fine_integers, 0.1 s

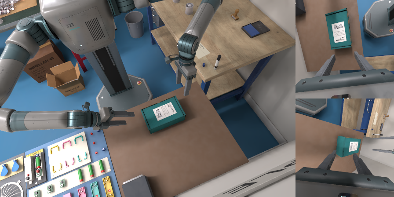R 563 24 163, 1 71 -71, 1 71 71, 70. L 524 347 181, 17 -14 -97, -98 0 -18, 80. Base. Camera 945 94 999, -47 7 -88, 36 92 -12
56258,2419,16256,146,29011,11992,7050,52426,34727,18079,-21701,22074,-3493,7987,0,0,0

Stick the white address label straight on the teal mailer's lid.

done
